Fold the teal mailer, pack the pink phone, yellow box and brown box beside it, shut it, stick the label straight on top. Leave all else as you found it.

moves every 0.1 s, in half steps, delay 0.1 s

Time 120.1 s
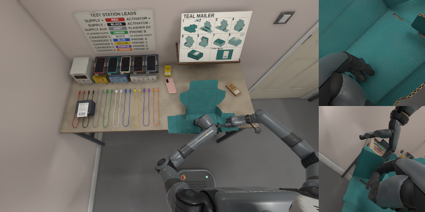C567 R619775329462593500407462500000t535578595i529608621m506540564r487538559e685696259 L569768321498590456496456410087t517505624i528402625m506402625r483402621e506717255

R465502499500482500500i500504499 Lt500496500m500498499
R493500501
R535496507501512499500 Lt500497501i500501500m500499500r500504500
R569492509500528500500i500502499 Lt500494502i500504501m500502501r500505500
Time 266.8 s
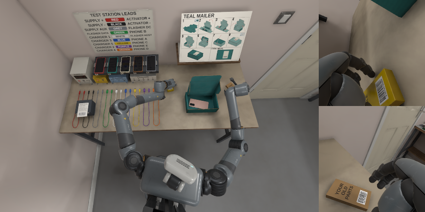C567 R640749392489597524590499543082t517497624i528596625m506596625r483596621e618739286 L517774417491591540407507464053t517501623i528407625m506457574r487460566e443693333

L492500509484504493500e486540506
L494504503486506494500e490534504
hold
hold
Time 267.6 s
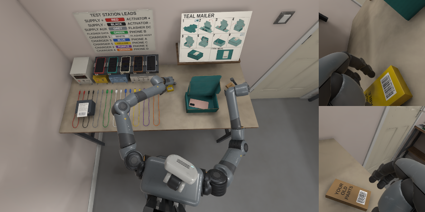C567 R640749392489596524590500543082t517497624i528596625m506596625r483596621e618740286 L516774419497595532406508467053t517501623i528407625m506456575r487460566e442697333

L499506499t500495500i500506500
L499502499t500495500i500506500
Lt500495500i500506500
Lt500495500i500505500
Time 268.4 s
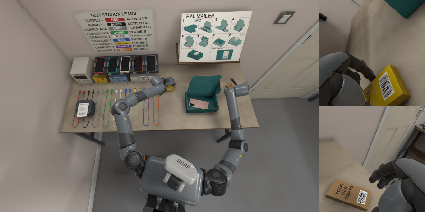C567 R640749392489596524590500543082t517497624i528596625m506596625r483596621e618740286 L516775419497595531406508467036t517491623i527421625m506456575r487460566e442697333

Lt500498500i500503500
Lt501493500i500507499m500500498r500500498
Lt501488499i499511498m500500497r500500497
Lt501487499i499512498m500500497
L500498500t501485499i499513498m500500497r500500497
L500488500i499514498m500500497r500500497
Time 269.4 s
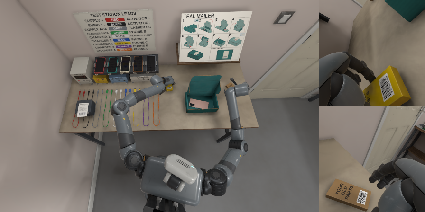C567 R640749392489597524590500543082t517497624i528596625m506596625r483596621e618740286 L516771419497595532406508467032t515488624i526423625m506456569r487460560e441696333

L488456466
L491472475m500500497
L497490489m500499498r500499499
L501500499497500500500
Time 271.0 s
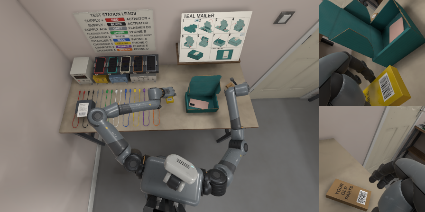C567 R640749392489596524590500543082t517497624i528596625m506596625r483596621e618740286 L515748377498595531405508469033t516488624i526423625m506455564r487458557e418679313

L553498409499508501500
L557500425497508500500
L565500451499506499500
L572500478500504500500
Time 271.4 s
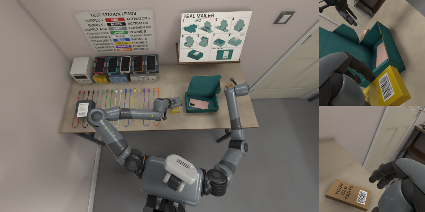C567 R640749392489596524590500543082t517497624i528596625m506596625r483596621e618739286 L526747358499595531404508474033t516488624i526423625m506455564r487458557e420678314

L585500502500504500500e574490545
L598500515e592490546
L606498520
L608498524501502499500
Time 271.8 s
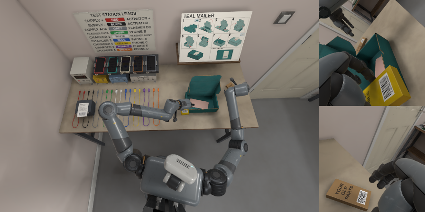C567 R640749392489597524590499543082t517497624i528596625m506596625r483596621e618740286 L544748357500595531403508476033t516488624i526423625m506455564r487458557e435677323

L606498529
L599498533500502497500e596506519
L587498540
L570500546501502499500
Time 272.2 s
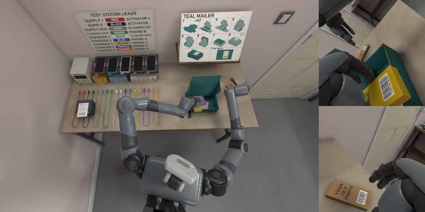C567 R640750392489597524590499543082t517497624i528596625m506596625r483596621e618740286 L567748363500595531403508477033t516488624i526424625m506455564r487458557e457677330

L539522555
L513546558
L496570544
L495584526e509552517
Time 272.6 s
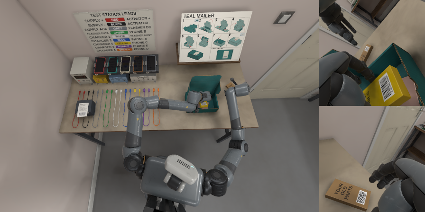C567 R640749392489596524590500543082t517497624i528596625m506596625r483596621e618740286 L577753373501595531403508478033t516488624i526423625m506455564r487458557e469683332

L497576511e507546513
L499554504
L500538500
L497524500
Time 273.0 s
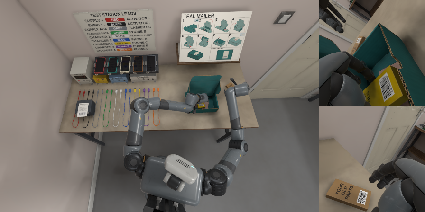C567 R640750392489596524590500543082t517497624i528596625m506596625r483596621e618740286 L576768377501595531403508478033t516488624i526424625m506455564r487458557e471692335

L497510500
hold
hold
L500500500t502489499i499510498m500500499
L500500500t501496500i500503500m500500499
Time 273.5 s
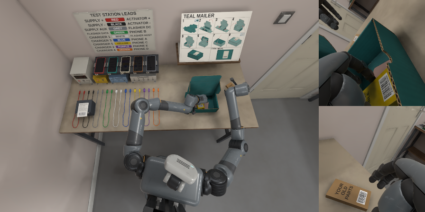C567 R640749392489596524590500543082t517497624i528596625m506596625r483596621e618740286 L576771377501595531403508478033t516489624i526423625m506455564r487458557e471695336

Lt500501500i500499500m500500501
Lt500501500i500499500m500500501
Lt500502500i500499500
Lt500502500i500498500
Lt500505500i501493500m500500501r500501501
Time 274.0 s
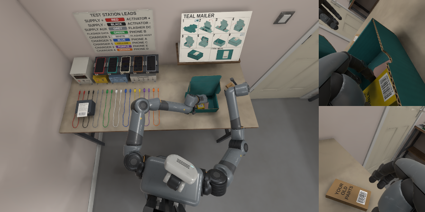C567 R640749392489596524590500543082t517497624i528596625m506596625r483596621e618740286 L576771377501595531403508478036t516491624i526421625m506455564r487458557e471695336

Lt500509500i501488500m500501505r500501505
Lt501506500i501491500m500500506r500501505
Lm500500506r500501506
Lm500500505r500501505
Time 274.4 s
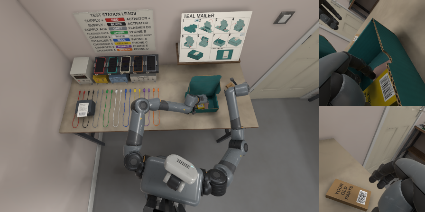C567 R640749392489596524590500543082t517497624i528596625m506596625r483596621e618740286 L576771377501595531403508478049t516498624i527410625m506456570r487459562e471695336

Lm500500504
Lm500500503r500500502
Lr500500501
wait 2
R509534523497490494500 L500474500
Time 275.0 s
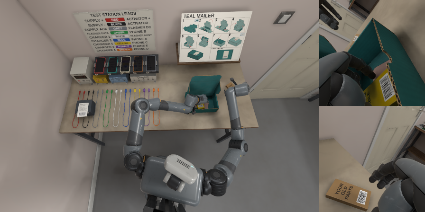C567 R640749392489596524590500543082t517497624i528596625m506596625r483596621e618740286 L576771377501595531403508478049t517498624i528410625m506456575r487460566e471695336

R519570546494480492500 L500448500
R523582556494482492500 L501424499
R526574556497488494500 L500412492e496436482
R527566555 L500412472e493436479
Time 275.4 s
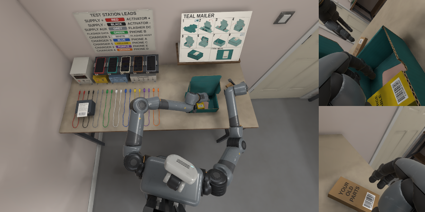C567 R643761399491598519585498552082t517497624i528596625m506596625r483596621e614739290 L576762377501595531403509478049t517498624i528410625m506456575r487460566e470689334

R529556548501498499500 L497424452500500500500e483448480
R519540530 L480452446497502494500e457470489
R507526513 L456480454496506487500
R500518503 L429498458493510479500
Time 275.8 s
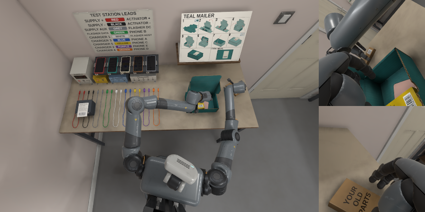C567 R648774409491598518584498555082t517497624i528596625m506596625r483596621e604732300 L575746368503595531403510479049t517498624i528410625m506456575r487460566e465678331

R499514501 L409504461490512470500
R500510500 L399508468488514469500
R499504501 L399508477488514469500
R501502499 L402506488488514469500
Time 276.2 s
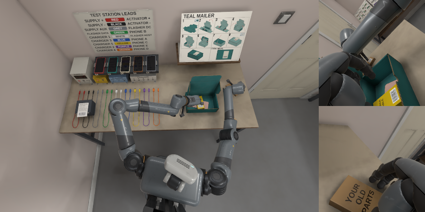C567 R648777409492598518584497555082t517497624i528596625m506596625r483596621e603732300 L558746360524594525405528486049t517498624i528410625m506456575r487460566e438685329

L405506497488514469500
L407506507488514469500
R500500500 L407504512490514470500
L407504518490514470500e466486461
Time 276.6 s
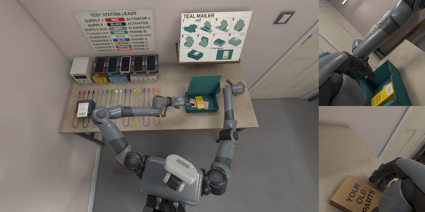C567 R648777409492598518584497554082t517497624i528596625m506596625r483596621e603732300 L538746358547587514413548492049t517498624i528410625m506456575r487460566e418688317

L414506519490514470500e471508475
L445508513493510482500
L479506507
hold
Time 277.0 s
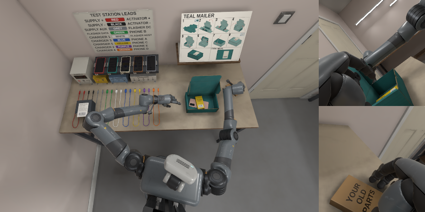C567 R648777409492598519584497554082t517497624i528596625m506596625r483596621e603732300 L523746361564576505424564496049t517498624i528410625m506456575r487460566e412687311

L501502499499500501500
hold
Rt500501500i500497500m500497500r500497500
Rt500504500i499494500m500495500r500495500
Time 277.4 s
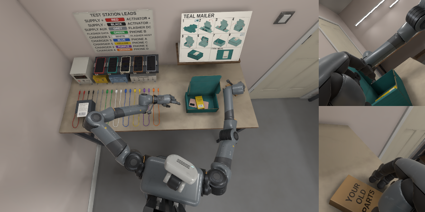C567 R648777409492598519584497554082t517497624i528596625m506596625r483596621e603732300 L522746361564577504423564495049t517498624i528410625m506456575r487460566e412687311

Rm500495500r500495500
Ri499494500m500495500r500495500
Rt500504500i499494500m500495500r500495500
Ri499495500m500495500r500495500
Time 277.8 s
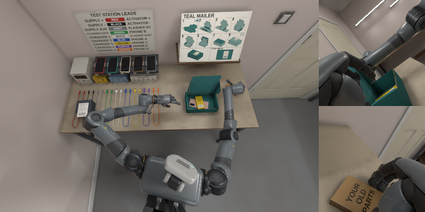C567 R648777409492598519584497554073t517500624i527589625m506590625r484590621e603732300 L522746361564577504423564495049t517498624i528410625m506456575r487460566e412687311

Rt500504500i499495500m500495500r500495500
Rt500504500i499495500m500495500r500495500
Ri500495500m500495500r500495500
Rt499504500i500495500m500495500r500495500
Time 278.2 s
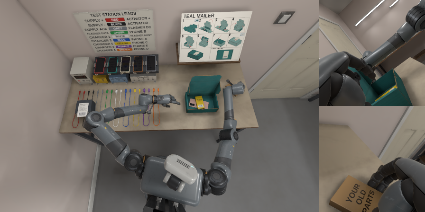C567 R648777409492598519584497554063t517504624i527583625m506584625r484584621e603732300 L522746361564577504423564495049t517498624i528410625m506456575r487460566e412687311

Rt499504500i500495500m500495500r500495500
Rt500504500i500495500m500495500r500495500
Rt500499500i500501500m500495500r500495500
Rt500503500i500499500m500500499r500495500
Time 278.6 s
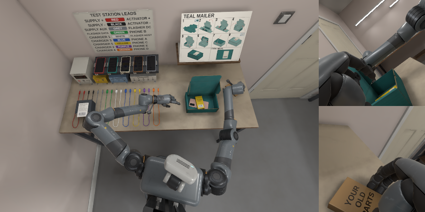C567 R648777409492598519584497554055t517506624i526578625m506578625r485579621e603732300 L522746361564577504423564495049t517498624i528410625m506456575r487460566e412687311

Rt500510500i500496500m500500499
Rt500516499i499493499m500499499r500499500
Rm500497500
Rt500515499i499492499m500495500
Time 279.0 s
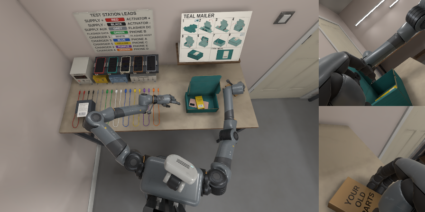C567 R648777409492598519584496554054t517508624i526578625m506578624r485577621e603732300 L522746361564577504423564495049t517498624i528410625m506456575r487460566e412687311

hold
hold
Rt501514499
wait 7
R501504501
hold
hold
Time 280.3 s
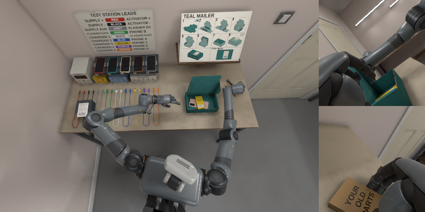C567 R648777409492598519584496554053t517508624i526577625m506577625r485577621e603732300 L522746361564577504423564495049t517498624i528410625m506456575r487460566e412687311

R500490497
R497474494
R493458490
R489446483
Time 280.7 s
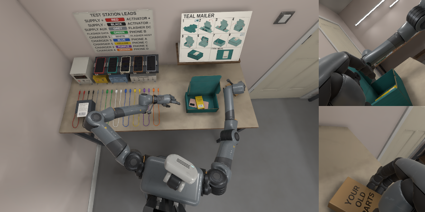C567 R648774409492598518584497554053t517508624i526577625m506577625r485577621e605733299 L522747361564577504423564495049t517498624i528410625m506456575r487460566e412687311

R486434472
R483430469
R488456477
R496484493
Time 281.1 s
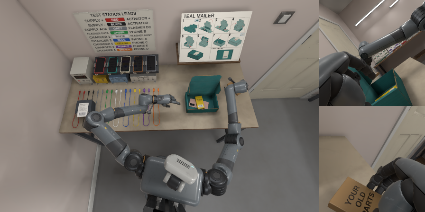C567 R645760403492598519584496554053t517508624i526577625m506577625r485577621e611735294 L522746361564577504423564495049t517498624i528410625m506456575r487460566e412687311

hold
hold
hold
hold
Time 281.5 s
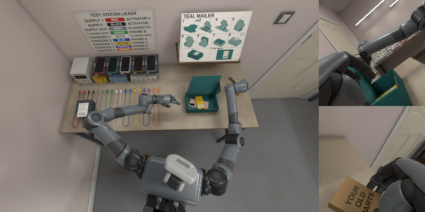C567 R644760403492598519584497554053t517508624i526577625m506577625r485577621e612735293 L522746361564577504423564495049t517498624i528410625m506456575r487460566e412687311

R500498497
R499498499
Re506496497
R500498500
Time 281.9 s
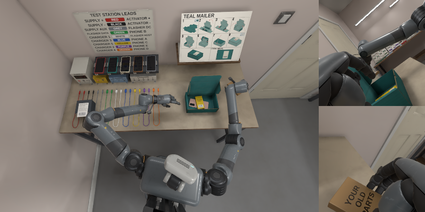C567 R644760403492598519584497554053t517508624i526577625m506577625r485577621e612735293 L522746361564577504423564495049t517498624i528410625m506456575r487460566e412687311

hold
hold
R498490456500484500500
R494480412499466499500
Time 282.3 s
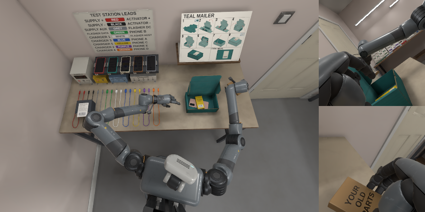C567 R644759402491598519583497556053t517508624i526577625m506577625r485577621e613735293 L522746361564577504423564495049t517498624i528410625m506456575r487460566e412687311

R492474391499460499500
R483474394500460500500
R474476401500460500500e547520403
R467478406497460500500
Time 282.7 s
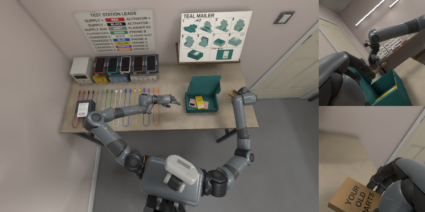C567 R642754380487598516564496577053t517508624i526577625m506577625r485577621e625744273 L523746361564577504423564496049t517498624i528410625m506456575r487460566e412687311

R461480414497460500500
R458484423497462500500
R454488435497464500500
R450490448499466501500
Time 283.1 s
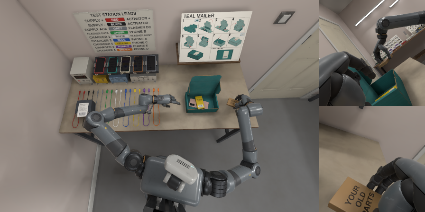C567 R634750362484598512541496591053t517508624i526577625m506577625r485577621e632747256 L522746361564577504423564495049t517498624i528410625m506456575r487460566e412687311

R443494464499466501500
R439496474497468500500
R422500482497468500500
R404502487499468501500
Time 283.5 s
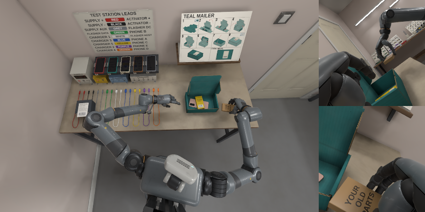C567 R621749355482598507517496598053t517508624i526577625m506577625r485577621e632748250 L522746361564577504423564495049t517498624i528410625m506456575r487460566e412687311

R391500488499472501500
R388500491499478501500
R391500500499484501500
R397500511500490500500
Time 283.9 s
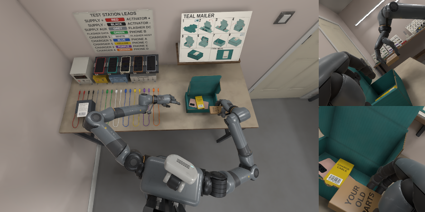C567 R598749352480598503498497600053t517508624i526577625m506577625r485577621e631750252 L522746361564577504423564495049t517498624i528410625m506456575r487460566e412687311

R407496535
R416496560
R440504578500500503500
R465518584
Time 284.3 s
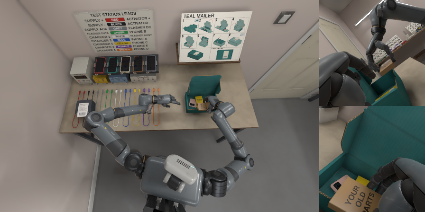C567 R578749362481598502495497600053t517508624i526577625m506577625r485577621e626749266 L522746361564577504423564495049t517498624i528410625m506456575r487460566e412687311

R485548567501502501500
R498574542
R504574518
R504558507
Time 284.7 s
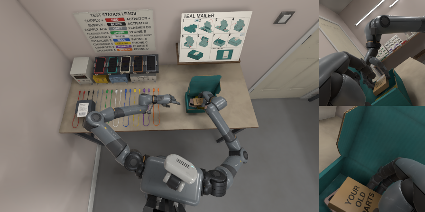C567 R575760374480598502495497600053t517508624i526577625m506577625r485577621e620751274 L522746361564577504423564495049t517498624i528410625m506456575r487460566e412687311

R501540501
R503526500
hold
R501504499
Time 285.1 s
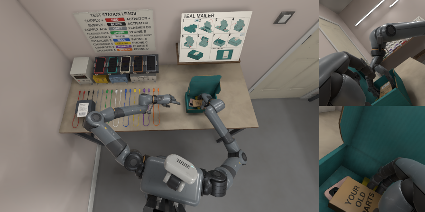C567 R575768374480598502496497600053t517508624i526577625m506577625r485577621e620754271 L522746361564577504423564495049t517498624i528410625m506456575r487460566e412687311

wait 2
R500500500t500511500i500494499m500497499
R500502500t500504500i500498500m500499500r500499500
Rt500499500i500501500m500501500r500501500
Rt500499500i500502500r500502500
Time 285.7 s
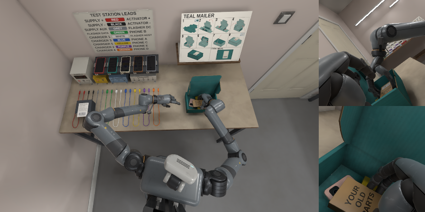C567 R575768374480598502496497600054t517507624i526577625m506577625r485577621e619755271 L522746361564577504423564495049t517498624i528410625m506456575r487460566e412687311

R500500500t500499500i500502500m500502500r500503500
Rt500498500i500502500m500503500r500503500
Rt500495500i501507500m500507500r499507500
Rt500491500i501513500m500513500r499513500
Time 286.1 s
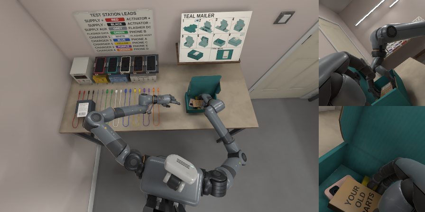C567 R575768374480598502496497600058t517505624i527580625m506580625r484580621e619755271 L522746361564577504423564495049t517498624i528410625m506456575r487460566e412687311

Rt500494500
Rt500499500
R500496500t500503500
R500482500
